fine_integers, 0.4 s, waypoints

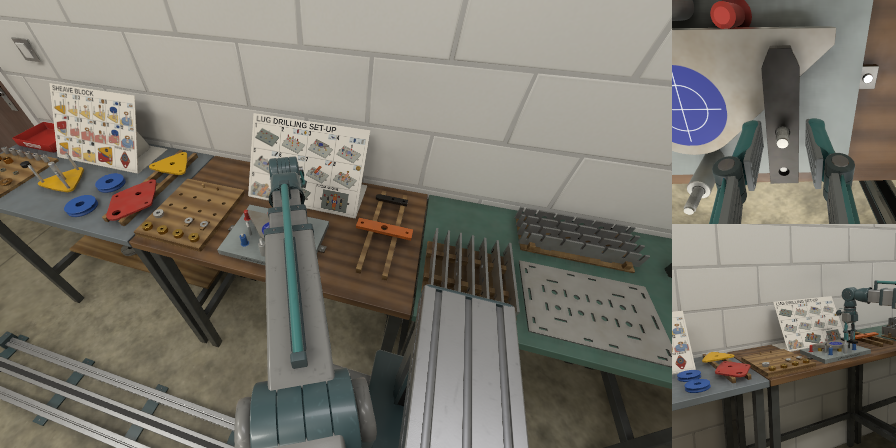R 292 -489 83, 0 0 -100, -100 -2 0, 33. Base. Camera -21 93 786, 20 -67 -72, -96 -29 0
29233,-48929,8312,22480,-21931,17,3265,0,0,0

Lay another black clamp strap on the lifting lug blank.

24574,-54213,11827,25086,-18893,44,3262,2,3,0
